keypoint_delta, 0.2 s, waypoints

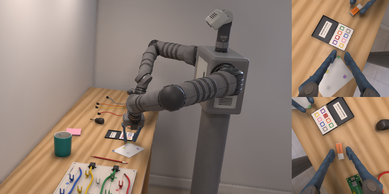R -11 771 1924, -17 93 -32, -89 0 46, 40. L -16 770 1706, -8 89 45, 98 0 18, 28. Camera 798, 3 31 95, 100 -8 0

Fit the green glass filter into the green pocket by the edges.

R499465518487498498494498510 L500500500500500500500499500
